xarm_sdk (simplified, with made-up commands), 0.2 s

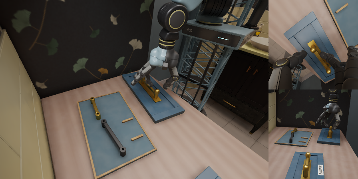R 615 73 104, 1 0 -100, 59 -81 0, 43, tips 0 -34 176, 30 114 166, 0 32 178, -30 112 167. Base. Camera 1058 355 461, -56 -55 -61, -73 68 5
arm.set_servo_cartesian([614.8, 73.3, 104.3, 179.8, -0.4, 35.8])
arm.set_gripper_position(239)
arm.move_thumb(0.0, -34.1, 175.5)
arm.move_index(30.3, 113.9, 165.9)
arm.move_middle(0.0, 32.0, 177.7)
arm.move_ring(-30.3, 112.1, 167.4)
base.move(0.0, 0.0, 0.0)

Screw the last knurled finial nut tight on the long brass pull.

arm.set_servo_cartesian([597.4, 71.0, 153.9, 176.9, -5.4, 35.9])
arm.set_gripper_position(350)
arm.move_thumb(0.0, -45.4, 175.5)
arm.move_index(30.3, 122.5, 158.6)
arm.move_middle(0.0, 42.9, 177.7)
arm.move_ring(-30.3, 120.5, 161.0)
base.move(0.2, 0.0, 0.0)
